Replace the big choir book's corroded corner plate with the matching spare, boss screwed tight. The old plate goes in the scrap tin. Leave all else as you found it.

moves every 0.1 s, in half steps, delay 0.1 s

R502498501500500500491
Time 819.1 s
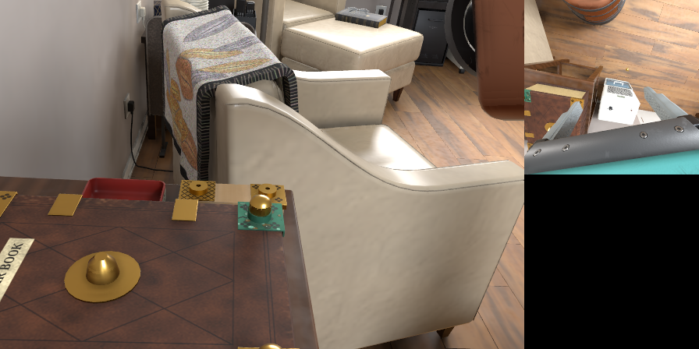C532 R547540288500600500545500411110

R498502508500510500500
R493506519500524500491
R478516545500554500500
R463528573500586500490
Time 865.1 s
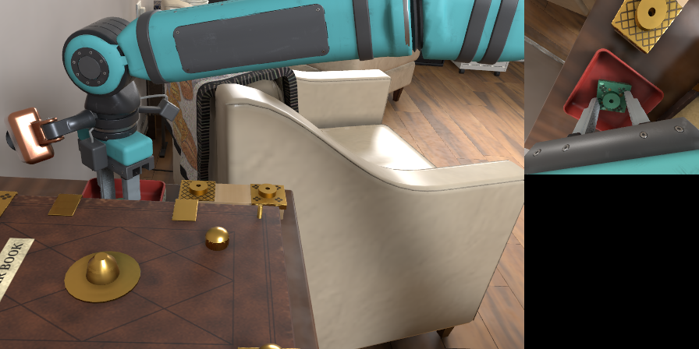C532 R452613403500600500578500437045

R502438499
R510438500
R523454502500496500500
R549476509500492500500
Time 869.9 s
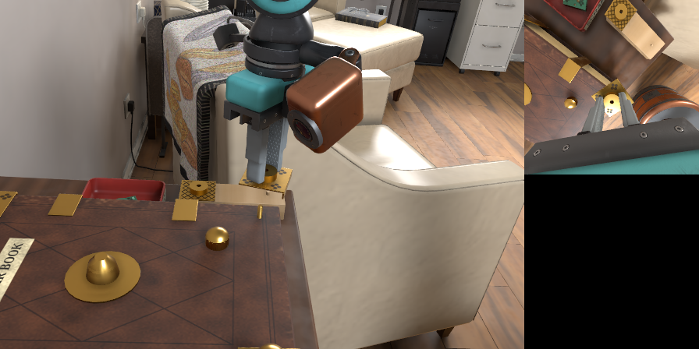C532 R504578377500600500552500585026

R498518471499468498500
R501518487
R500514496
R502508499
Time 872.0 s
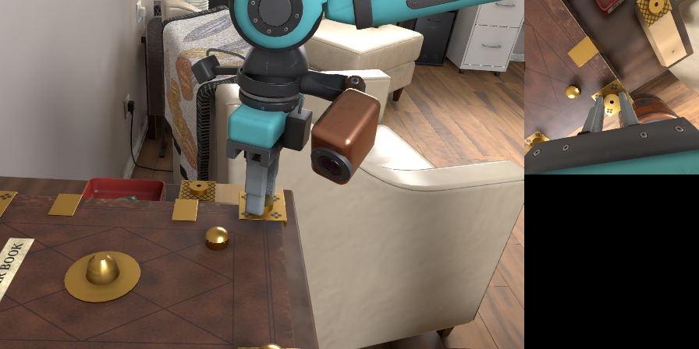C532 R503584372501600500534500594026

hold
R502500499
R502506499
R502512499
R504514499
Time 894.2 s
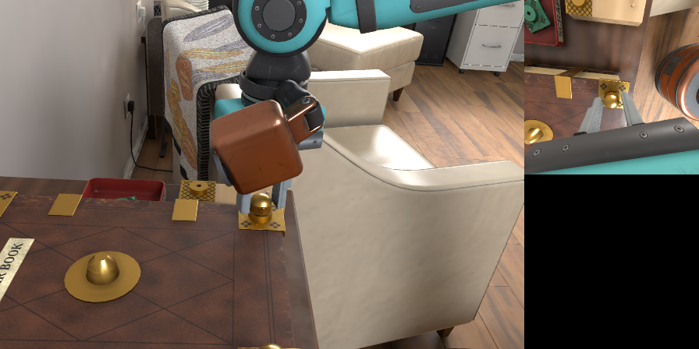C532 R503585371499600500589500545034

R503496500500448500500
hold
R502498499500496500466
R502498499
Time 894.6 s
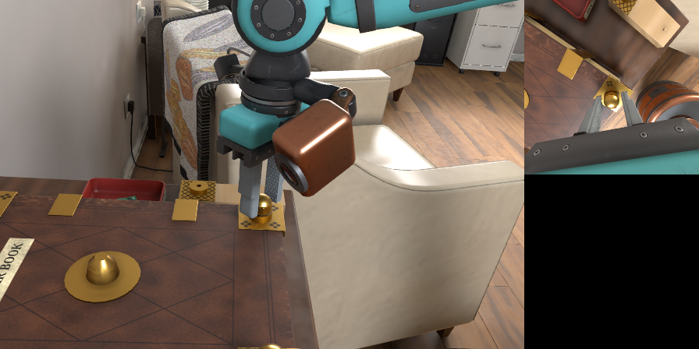C532 R503585371500600500563500577034

hold
hold
R502498499500508500500
R502498499500544500500
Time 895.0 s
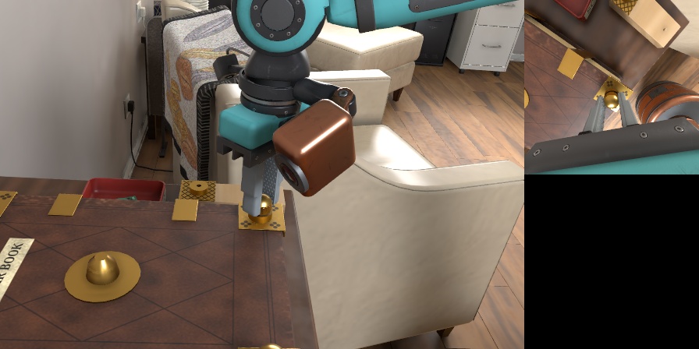C532 R503585371500600500563500577024

R502498499500586500500
R503498500500620500500
R503498500500634500500
R503498499500636500500
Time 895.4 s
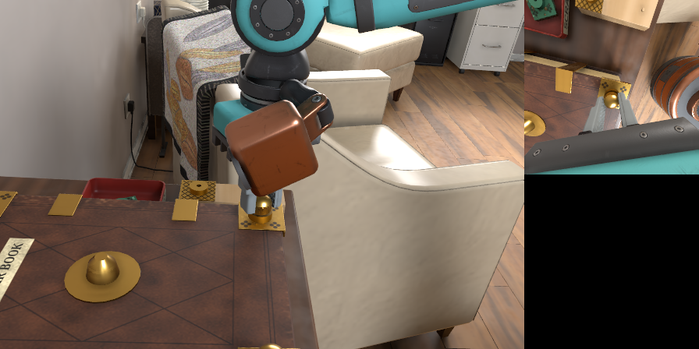C532 R503585371500600500592500540024

R503498499500638500500
R502498498500636500500
R502498500500638500500
R502498499500636500500
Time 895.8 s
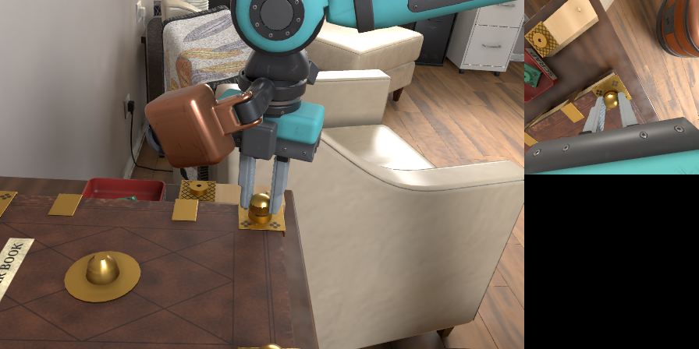C532 R503585371500600500593500464024

R502498499500638500500
R502498499500636500500
R503498500502638501500
R503498499502636501500
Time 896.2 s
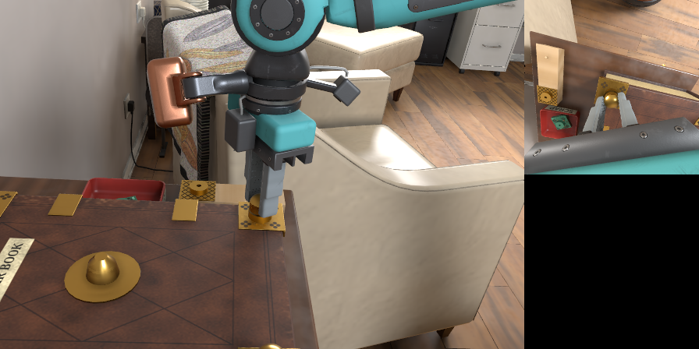C532 R503585371500600500540500408024

R503498499502638501500
R502498500502638500500
R502498500502638500500
R502498499502636499500
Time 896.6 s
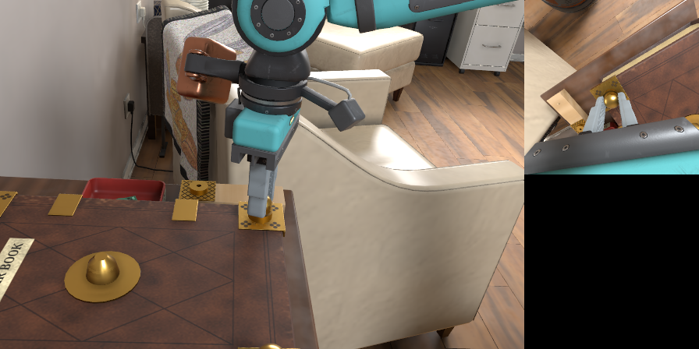C532 R503585371500600500463500407024

R502498499502636499500
R502498499502636499500
R503498500501638498500
R503498499500638500500
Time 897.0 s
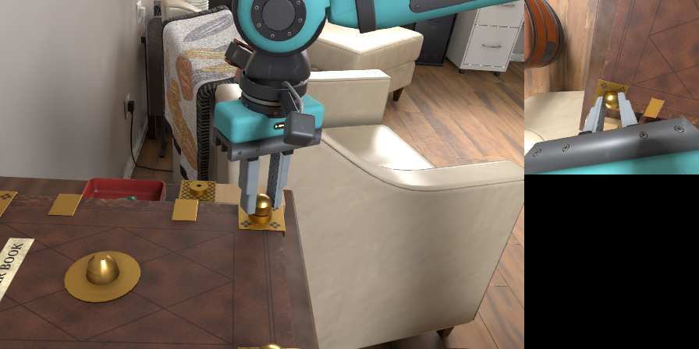C532 R503585371500600500408500460024

R503498499500638500500
R502498500500636500500
R502498500500636500500
R502498499500636500500
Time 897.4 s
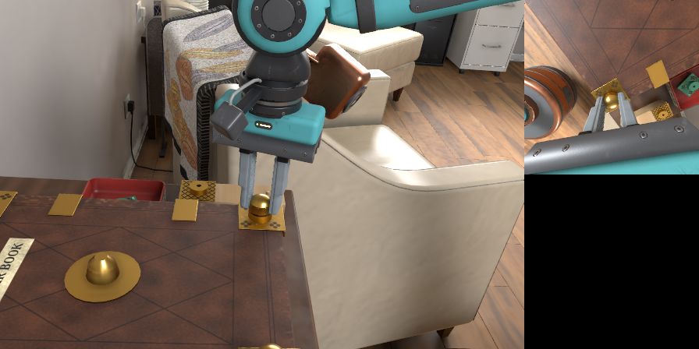C532 R503585371500600500407500536024

R502498499500638500500
R502498499500638500500
R503498500500630500500
R503498499500594500500
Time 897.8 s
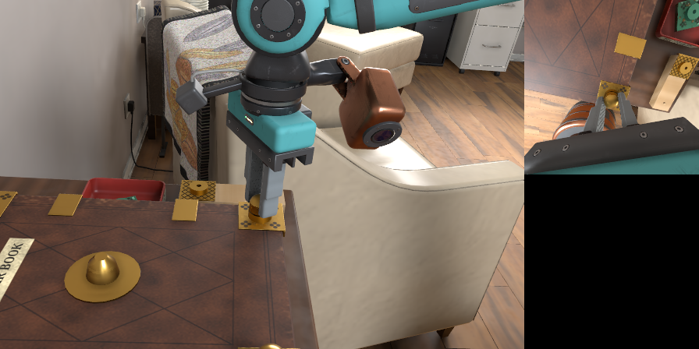C532 R503585371500600500460500592024

hold
hold
hold
hold
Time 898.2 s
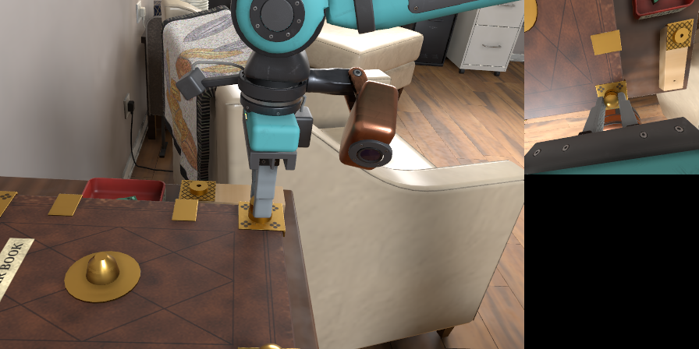C532 R503585371500600500490500600024

R502498500500500500510
hold
R502498500500494500500
R502496498500458500500
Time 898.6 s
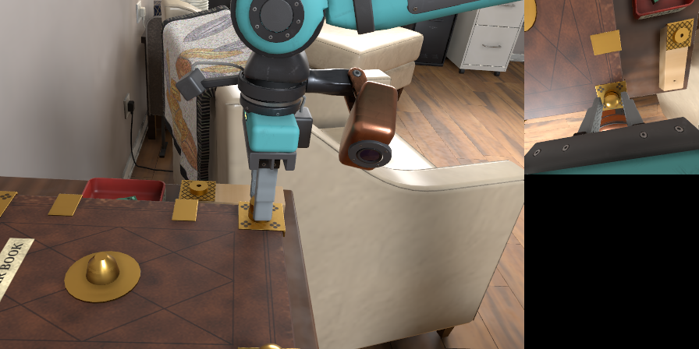C532 R503585371500600500490500600034

R502496498500414500500
R502496498500380500500
R502496499500366500500
R503496499500364500500
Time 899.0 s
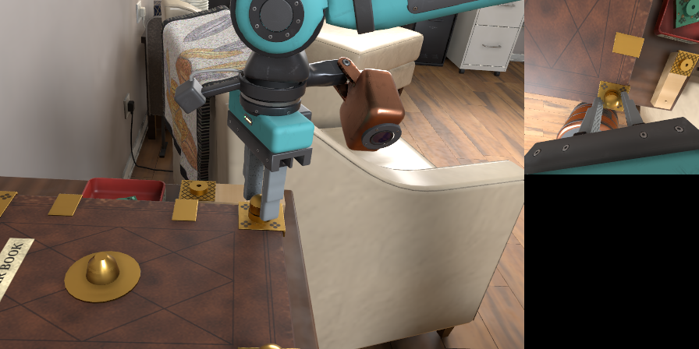C532 R503585371500600500446500584034

R503498500500362500500
R503498500500362500500
R502498499500362500500
R502496499500364500500
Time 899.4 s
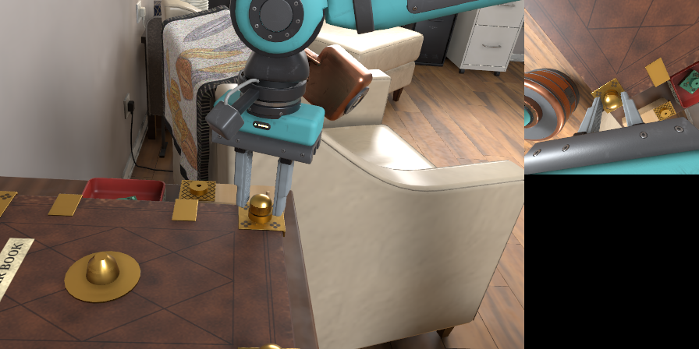C532 R503585371500600500402501522034

R502496500500364502500
R502496500500364502500
R502498499499362502500
R503498499500362500500
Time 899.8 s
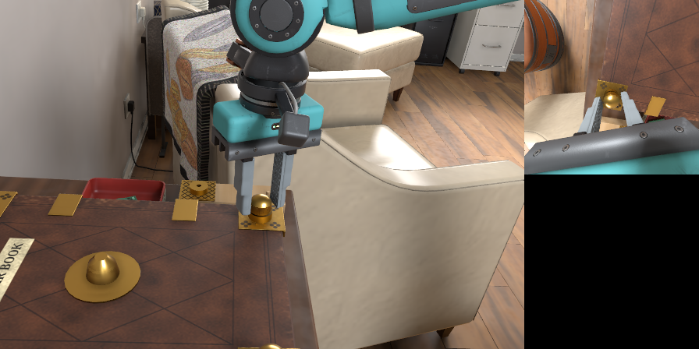C532 R503585371500600500415500447034

R503498500500362500500
R503496500500364500500
R502496499498364501500
R502496499498364501500
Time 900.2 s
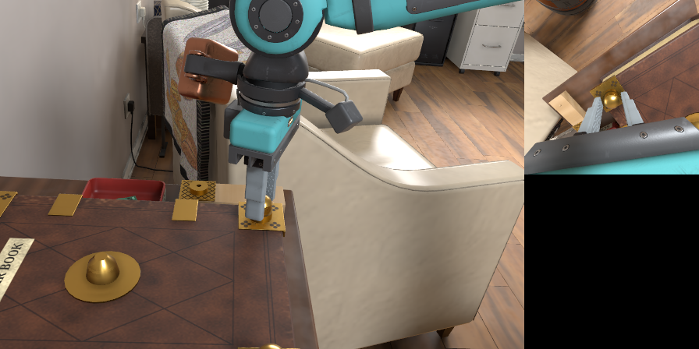C532 R503585371501600500478500402034

R502496500498364502500
R502496500500364502500
R502496499499362502500
R503498499500362500500
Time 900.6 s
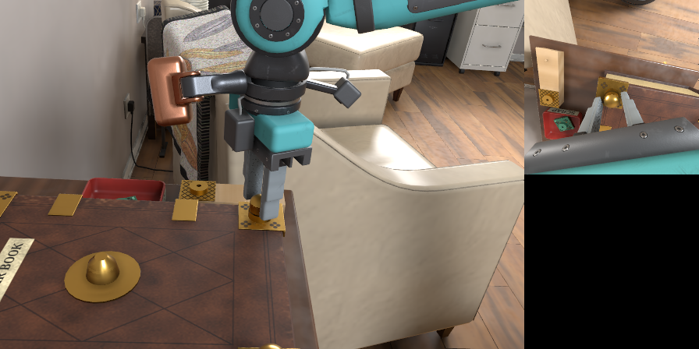C532 R503585371500600500553500415034

R503498500500362500500
R503498500500364500500
R503496498500364500500
R504496499500364500500
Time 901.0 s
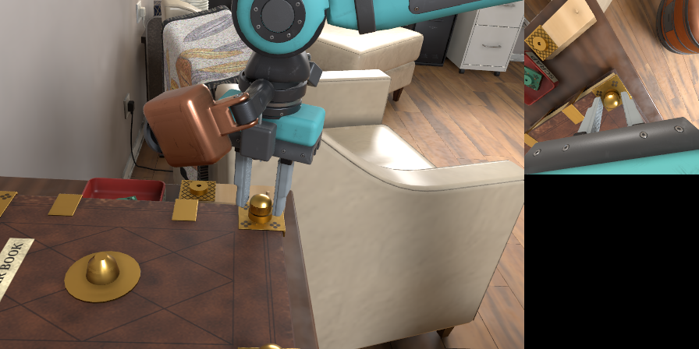C532 R503585371500600500598500478034

R502496498500362498500
R502498500500362498500
R502498501501370498500
R503498499500406500500
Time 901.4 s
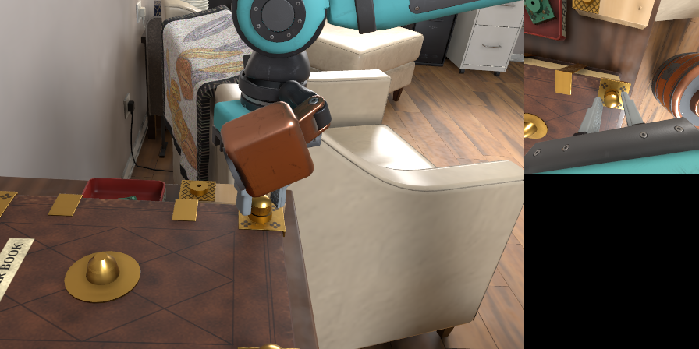C532 R503585371500600500584500554034

hold
R501496499
R502496499500498500466
hold
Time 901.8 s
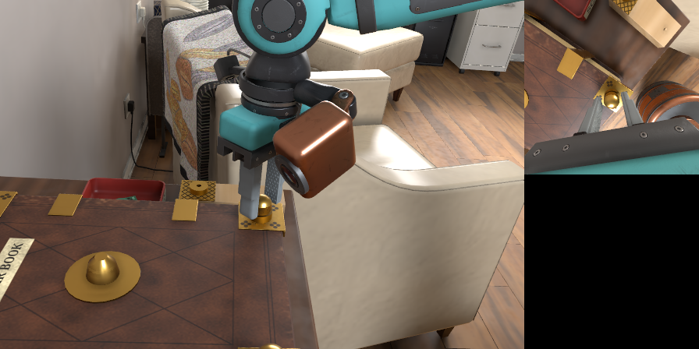C532 R503585371500600500563500577034

hold
hold
R503496500500508500500
R503498500500544500500
R503498500500586500500
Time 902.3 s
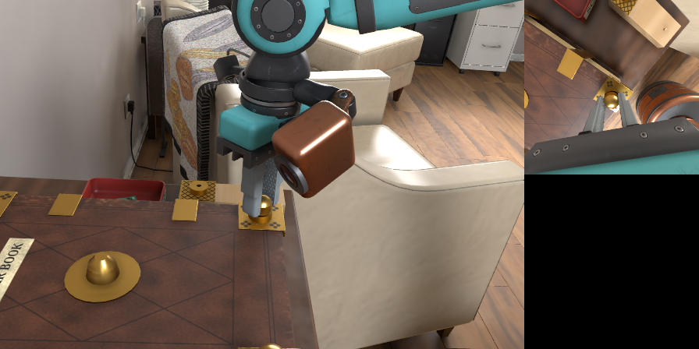C532 R503585371500600500564500577024

R503498500500620500500
R503498500500632500500
R503498499500636500500
R503498499500636500500
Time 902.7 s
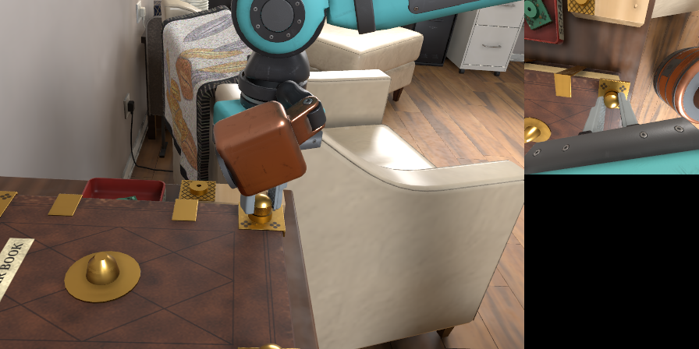C532 R503585371500600500595500531024

R502498498500638500500
R502498500500638500500
R502498499500638500500
R502498499500636500500
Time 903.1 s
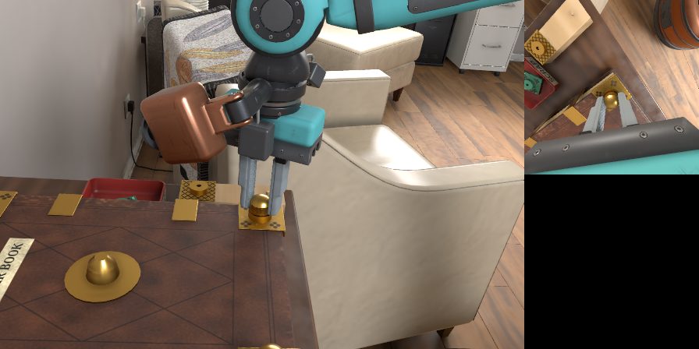C532 R503585371500600500589500454024

R502498499500636500500
R503498500500636500500
R503498499500638500500
R503498499500638500500
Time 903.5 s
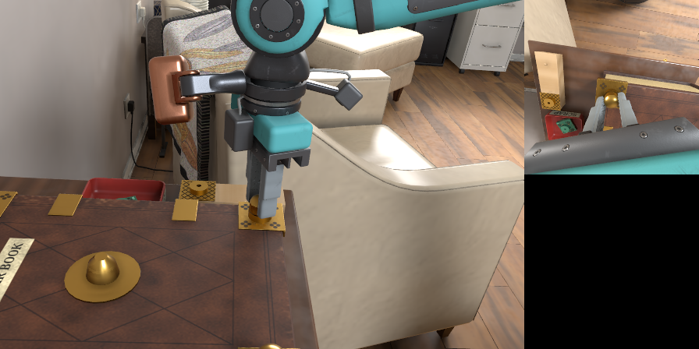C532 R503585371500600500531500405024

R502498500502638500500
R502498500502636500500
R502498499502636499500
R502498499500636500500
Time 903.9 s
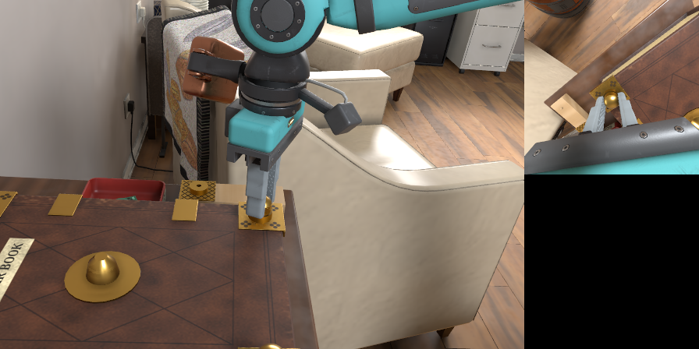C532 R503585371500600500454500411024

R502498499500638500500
R503498500500638500500
R503498499501638498500
R503498499501636498500
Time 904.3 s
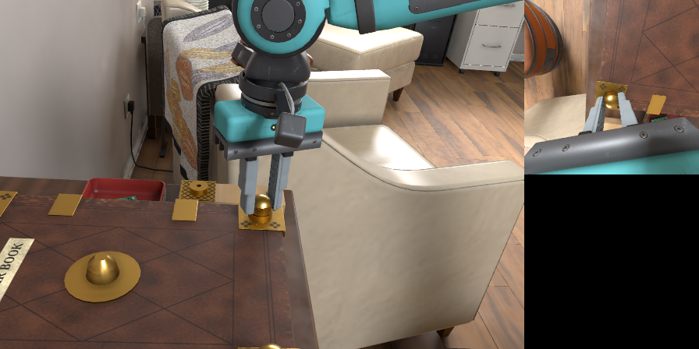C532 R503586371500600500405500469024

R502498500500636500500
R502498500500636500500
R502498499500638500500
R502498499500638500500
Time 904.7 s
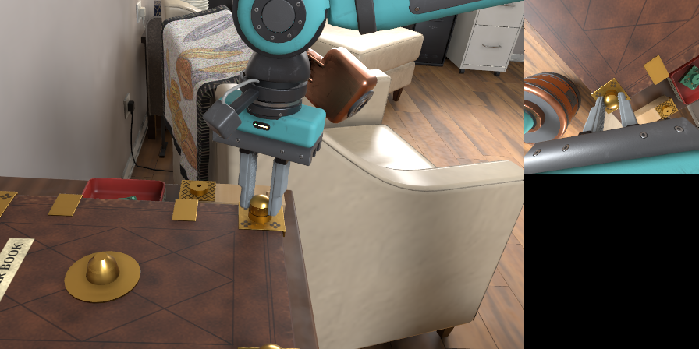C532 R503586371500600500411500545024

R502498499500638500500
R503498500500630500500
R503498499500594500500
hold
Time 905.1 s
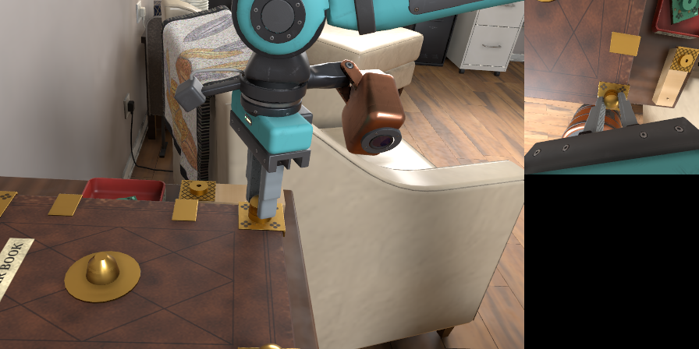C532 R503586371500600500469500595024

hold
hold
hold
R502498500500500500510
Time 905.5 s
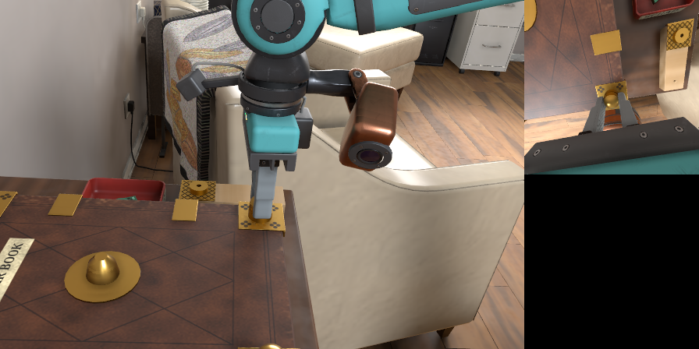C532 R503586371500600500490500600024

hold
hold
R502496498
R502496498500494500500
R502496498500456500500
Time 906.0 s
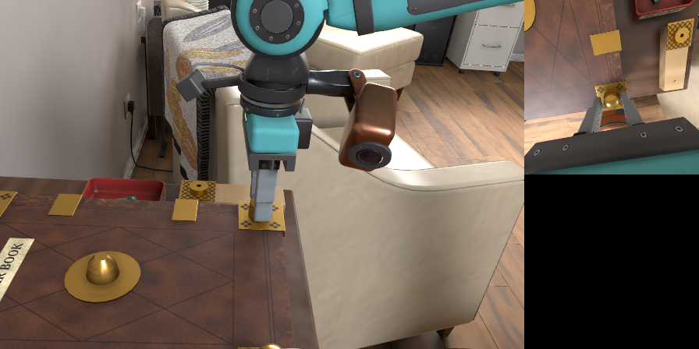C532 R503586371500600500490500600034

R502496500500414500500
R502496500500380500500
R502496499500368500500
R503496499500364500500
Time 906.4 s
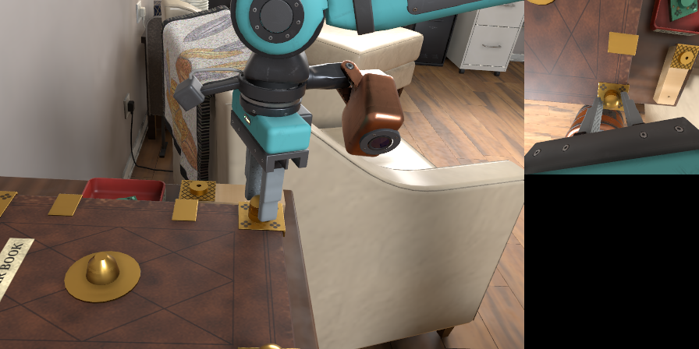C532 R503586371500600500455500589034

R503498500500362500500
R503498500500362500500
R502498499500362500500
R502496499500364500500
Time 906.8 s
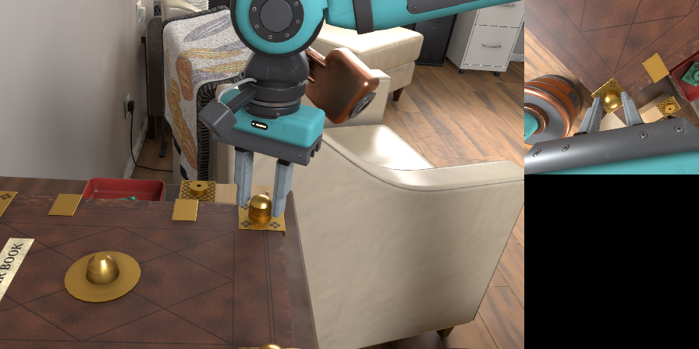C532 R503586372500600500405500531034

R502496498500364502500
R502496498500364502500
R502498499499362502500
R503498499500362500500
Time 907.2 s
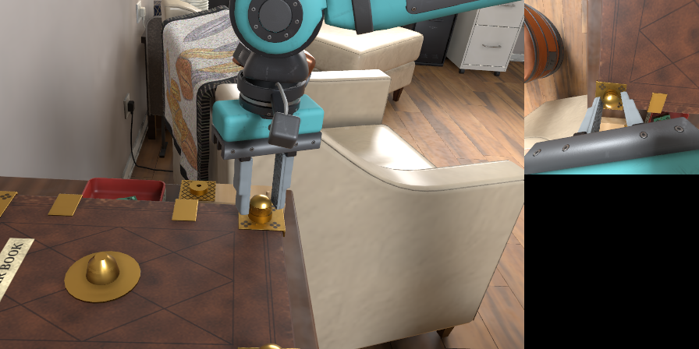C532 R503586371500600500411500455034

R503498500500362500500
R503496500500364500500
R503496501498364501500
R502496499499364503500
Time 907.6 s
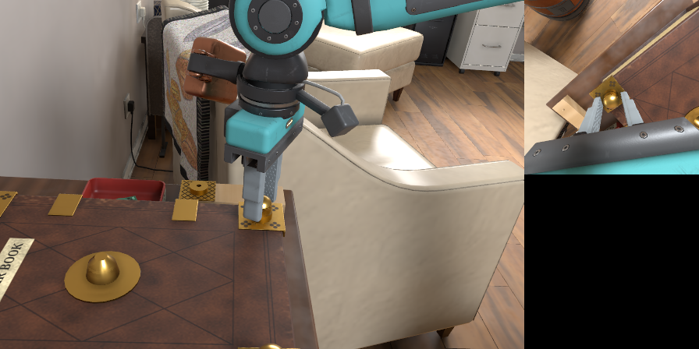C532 R503586371501600500469500405034

R502498500498364502500
R502496498500362502500
R502496499500370500500
R503496499500406500500
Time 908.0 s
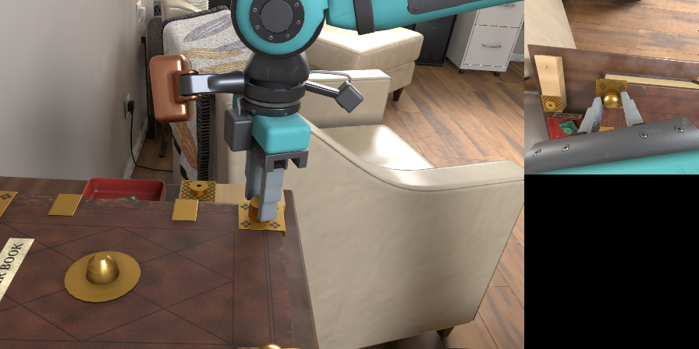C532 R503586371500600500545500411034

hold
hold
R503498500500496500466
R503498500500500500500
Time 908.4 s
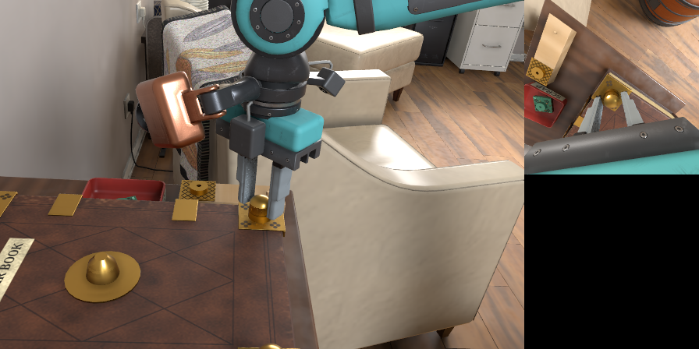C532 R503586371500600500577500436034

hold
hold
R502498499500508500500
R502498499500544500500
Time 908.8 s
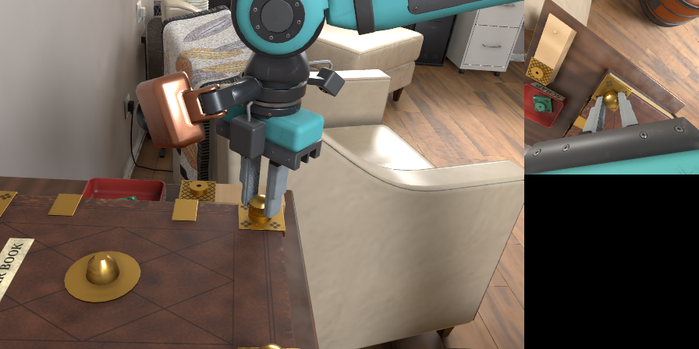C532 R503586371500600500577500436024

R502498499500586500500
R501498499500620500500
R503498500500634500500
R503498499500638500500
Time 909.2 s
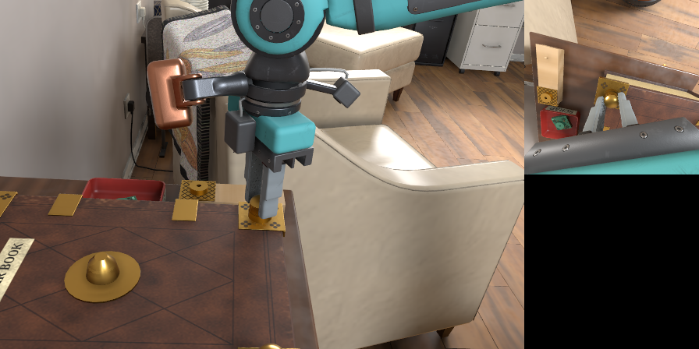C532 R503586371500600500540500408024

R503498499500638500500
R502498500500638500500
R502498500500638500500
R502498499500640500500
